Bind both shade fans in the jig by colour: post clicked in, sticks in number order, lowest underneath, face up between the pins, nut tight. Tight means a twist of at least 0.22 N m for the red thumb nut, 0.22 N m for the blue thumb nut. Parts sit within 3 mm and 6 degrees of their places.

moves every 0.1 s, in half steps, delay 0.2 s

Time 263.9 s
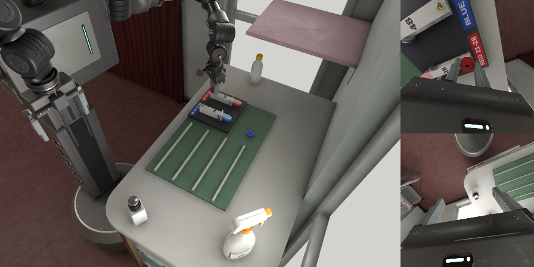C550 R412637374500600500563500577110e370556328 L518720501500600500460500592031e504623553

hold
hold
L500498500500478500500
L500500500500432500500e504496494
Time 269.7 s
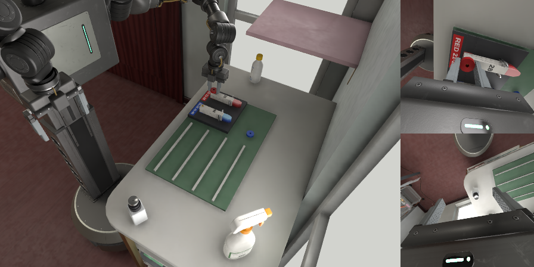C550 R412637374500600500563500577110e370556328 L518720501499600500576500435032e503627554

L500500500500616498500
L500500500500618498500
L500500500500618498500
L500500500500618498500
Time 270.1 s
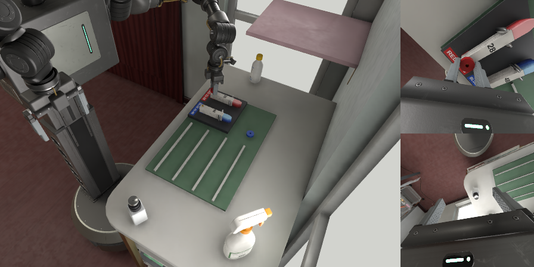C550 R412637374500600500563500577110e370556328 L518720501500600500501500400032e503626553

L500500500500616498500
L500500500500616498500
L500500500500618500500e502496498
L500500500500618500500
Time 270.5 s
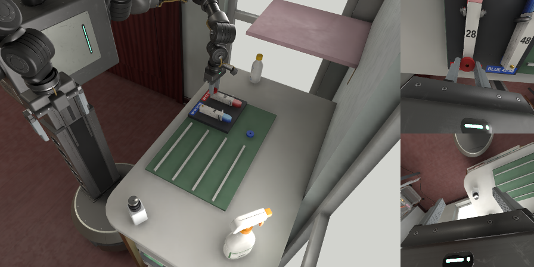C550 R412637374500600500563500577110e370556328 L518720501500600500425500434032e503626553

L500500500500618498500
L500500500500616500500
L500500500500618500500
L500502500500608500500
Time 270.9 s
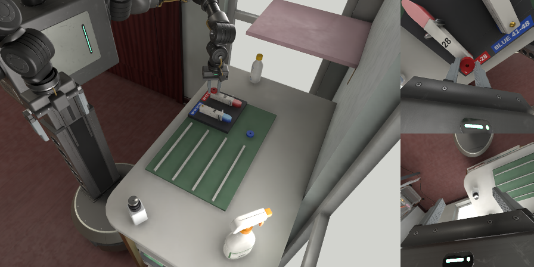C550 R412637374500600500563500577110e370556328 L518720501500600500401500515032e504626553

L500500500500578500500
L498500500500550500500e502492500
L500500500500538500500
L500500500500536500500
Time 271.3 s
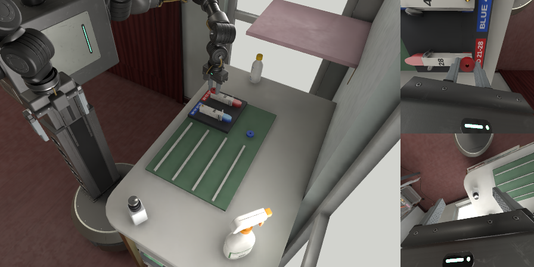C550 R412637374500600500563500577110e370556328 L518720501500600500433500574032e504625553

L498500500500536500500
L498500500500532500500e504486498
L500500500500518500500
L500500500500506500500
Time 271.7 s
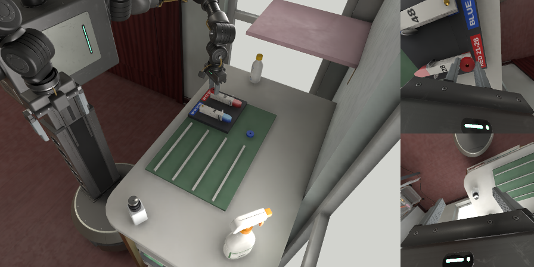C550 R412637374500600500563500577110e370556328 L518720501500600500455500589032e504624553

hold
hold
L500500500500500500510
L500500500500500500508
hold
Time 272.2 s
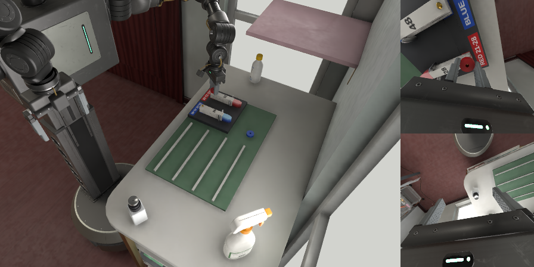C550 R412637374500600500563500577110e370556328 L518720501500600500460500591032e504623552

hold
L498500500500482500500
L498500500500438500500
L500500500500402500500
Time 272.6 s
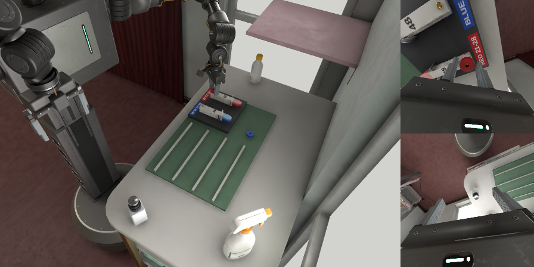C550 R412637374500600500563500577110e370556328 L518720501500600500455500589040e504623552

L500500500500388500500e500498502
L500500500498386500500
L500500500500386500500
L500500500500386500500
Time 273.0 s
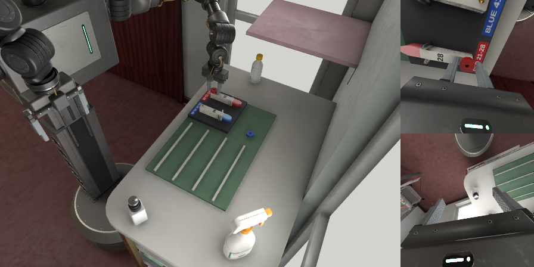C550 R412637374500600500563500577110e370556329 L518720501500600500406500533040e504624553

L500500500500386500500
L500498500500384500500e500494502
L498500500500386500500
L498500498500388500500
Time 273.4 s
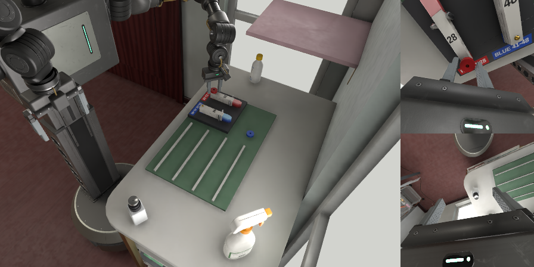C550 R412637374500600500563500577110e370556328 L518720501500600500413500450040e504624553

L498500500500386500500
L500498500500402500500
L500500500500446500500
hold
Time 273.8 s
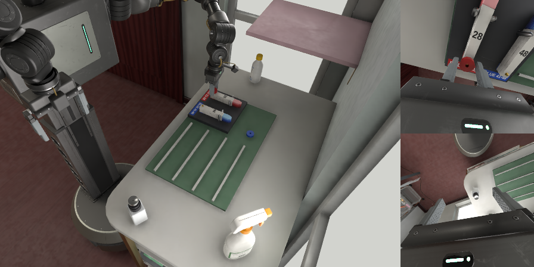C550 R412637374500600500563500577110e371556328 L518720501500600500475500403040e504624553

hold
L500500500500500500460
hold
hold
hold
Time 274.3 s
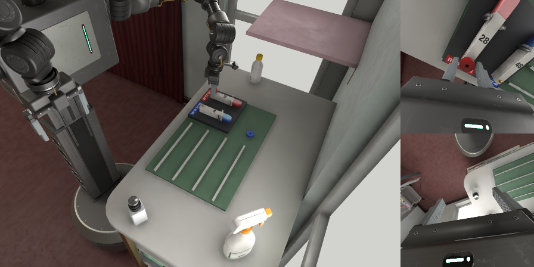C550 R412637374500600500563500577110e370555328 L518720501500600500482500402039e504624553

L500500500500504500500
L500500500500530500500
L500500500500562500500
L500500500500582500500
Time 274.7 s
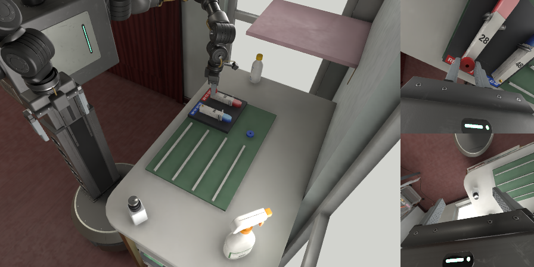C550 R412637374500600500563500577110e370555328 L518720501500600500474500404032e504624553

L500500500500586498500
L500500500500588498500e502494498
L500500500500586500500
L500500500500558500500
